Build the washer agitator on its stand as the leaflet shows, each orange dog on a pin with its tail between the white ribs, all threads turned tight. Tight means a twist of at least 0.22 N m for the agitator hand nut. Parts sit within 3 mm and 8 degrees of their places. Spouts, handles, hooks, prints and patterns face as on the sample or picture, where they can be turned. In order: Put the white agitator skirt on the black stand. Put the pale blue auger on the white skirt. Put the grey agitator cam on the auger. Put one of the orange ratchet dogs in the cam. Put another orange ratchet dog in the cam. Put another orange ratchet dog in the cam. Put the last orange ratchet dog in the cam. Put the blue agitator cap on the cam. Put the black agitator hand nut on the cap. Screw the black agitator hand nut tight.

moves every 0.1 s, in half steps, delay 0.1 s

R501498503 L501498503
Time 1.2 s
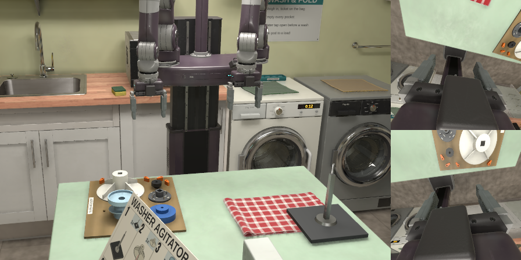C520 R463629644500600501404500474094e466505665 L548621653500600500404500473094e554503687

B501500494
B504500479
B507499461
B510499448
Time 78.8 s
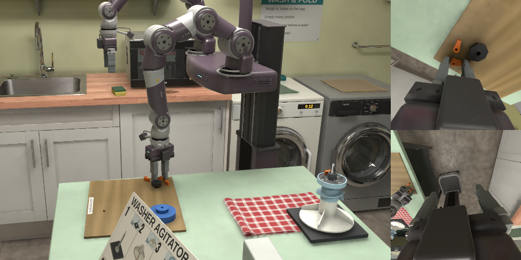C520 R417604721500600500468500595094e467503741 L474687639500600500420500440034e474559639

L502498501500500500467
hold
hold
hold
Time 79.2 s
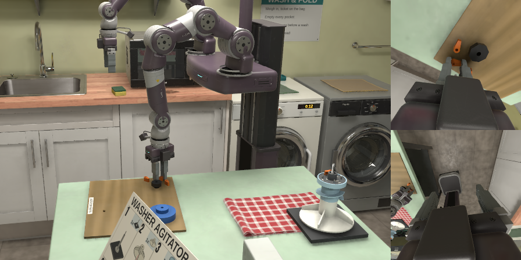C520 R417604721500600500468500595094e467503741 L474687639500600500420500440024e474560639

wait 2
L502486501
L503472499
L508452498500508500500
L519438493500520500500
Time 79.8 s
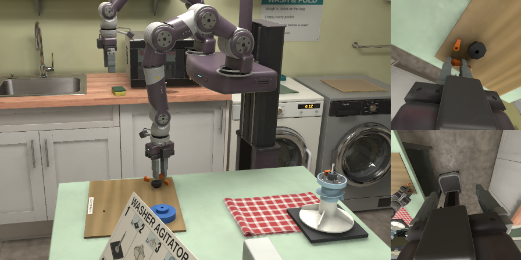C520 R417604721500600500468500595094e467503741 L474682639500600500419500442024e475554639

L550442478500530500500
L581456462498536499500
L600464452498538499500
L602466452499538497500
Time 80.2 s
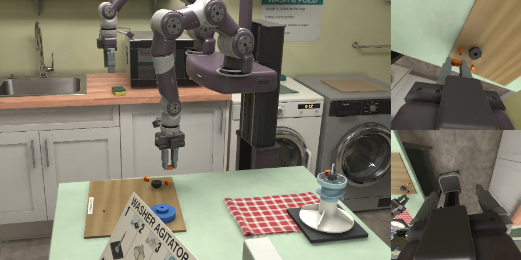C520 R417604721500600500468500595094e467503741 L485672633499600500408499460024e481546633

L602464452499538497500
L601464453499538497500
L604464453498540499500
L603464454497540498500
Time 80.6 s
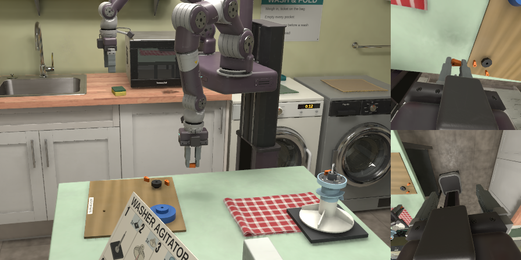C520 R417604721500600500468500595094e467503741 L508664622499600501401499490024e504538614

L603464454498538496500
L601464453499538497500
L601464453499540497500
L601464453499540497500
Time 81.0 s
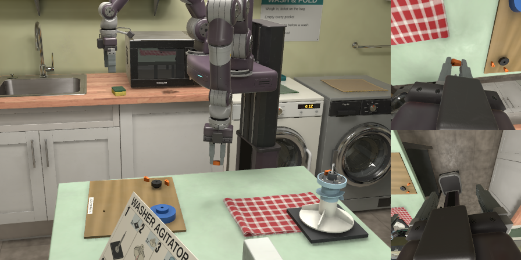C520 R417604721500600500468500595094e467503741 L528657612499600500402499518024e528530608

L601462453499538497500
L601462453499538497500
L601464453499540497500
L599464454499538497500e571474522
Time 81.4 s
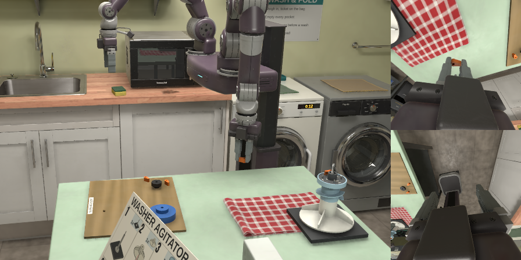C520 R417604721500600500468500595094e467503741 L548650603500600500410500544024e548523609

L601462453500538500500e566478526
L602460452500538500500
L601460453498540499500
L603462454499540497500
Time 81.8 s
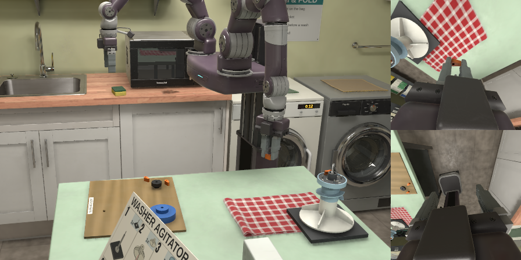C520 R417604721500600500468500595094e467503741 L568643593499600500426499567024e561519614

L601462453499540497500
L600464455499538497500
L600464455498538499500
L600466455500538500500
